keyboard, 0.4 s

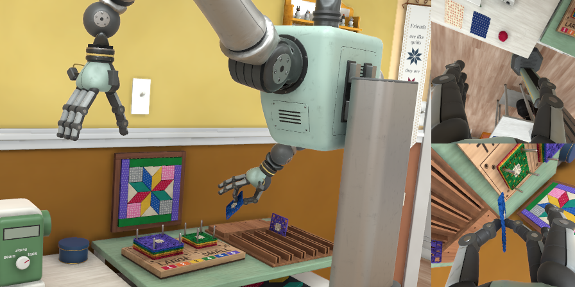R 119 458 1827, -55 80 21, -83 -53 -16, 1, tips 0 -11 144, 23 79 145, 0 7 146, -23 80 145. L -246 151 1130, 0 100 0, 63 0 78, 126, tips 0 76 145, 23 -74 147, 0 -74 147, -23 -74 147. Base. Camera 635, 1 14 99, 100 -8 0

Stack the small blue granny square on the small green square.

R> a33 f10 s21 i2 e10 j12 x1
